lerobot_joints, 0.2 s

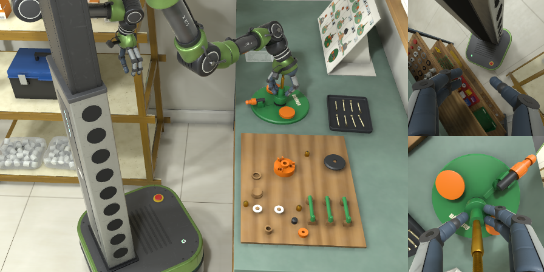R joints -18 17 67 -39 -74 -99, 577 -131 918, -1 0 -100, -57 82 1, 27, tips 0 -22 145, 12 22 146, -12 21 146. L joints -6 -48 128 -15 -95 -74, 117 189 961, -9 -39 -92, -24 90 -36, 49, tips 0 34 146, 12 -32 146, -12 -33 147. Torso joints 825. Base. Camera -351 -1330 2118, 33 64 -69, 89 -46 -1
{"right_j1.pos": -17.7, "right_j2.pos": 16.8, "right_j3.pos": 66.7, "right_j4.pos": -39.3, "right_j5.pos": -74.2, "right_j6.pos": -99.3, "right_grip.pos": 21, "right_thumb_x.pos": 0.0, "right_thumb_y.pos": -22.4, "right_thumb_z.pos": 144.9, "right_index_x.pos": 11.5, "right_index_y.pos": 21.8, "right_index_z.pos": 146.3, "right_middle_x.pos": -11.5, "right_middle_y.pos": 21.4, "right_middle_z.pos": 146.4, "left_j1.pos": -6.3, "left_j2.pos": -48.5, "left_j3.pos": 128.0, "left_j4.pos": -14.7, "left_j5.pos": -94.8, "left_j6.pos": -73.6, "left_grip.pos": 39, "left_thumb_x.pos": 0.0, "left_thumb_y.pos": 33.7, "left_thumb_z.pos": 145.6, "left_index_x.pos": 11.5, "left_index_y.pos": -32.4, "left_index_z.pos": 146.2, "left_middle_x.pos": -11.5, "left_middle_y.pos": -32.9, "left_middle_z.pos": 146.7, "t1.pos": 825.2, "forward.pos": 0.0, "left.pos": 0.0, "turn_left.pos": 0.0}

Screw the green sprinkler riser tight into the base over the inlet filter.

{"right_j1.pos": -15.0, "right_j2.pos": 10.8, "right_j3.pos": 74.8, "right_j4.pos": -28.2, "right_j5.pos": -55.3, "right_j6.pos": -133.0, "right_grip.pos": 22, "right_thumb_x.pos": 0.0, "right_thumb_y.pos": -22.5, "right_thumb_z.pos": 144.8, "right_index_x.pos": 11.5, "right_index_y.pos": 22.3, "right_index_z.pos": 146.1, "right_middle_x.pos": -11.5, "right_middle_y.pos": 21.5, "right_middle_z.pos": 146.3, "left_j1.pos": -6.3, "left_j2.pos": -48.4, "left_j3.pos": 128.0, "left_j4.pos": -14.7, "left_j5.pos": -94.8, "left_j6.pos": -73.6, "left_grip.pos": 39, "left_thumb_x.pos": 0.0, "left_thumb_y.pos": 34.0, "left_thumb_z.pos": 145.6, "left_index_x.pos": 11.5, "left_index_y.pos": -32.7, "left_index_z.pos": 146.2, "left_middle_x.pos": -11.5, "left_middle_y.pos": -33.5, "left_middle_z.pos": 146.7, "t1.pos": 825.3, "forward.pos": 0.1, "left.pos": 0.1, "turn_left.pos": 0.0}
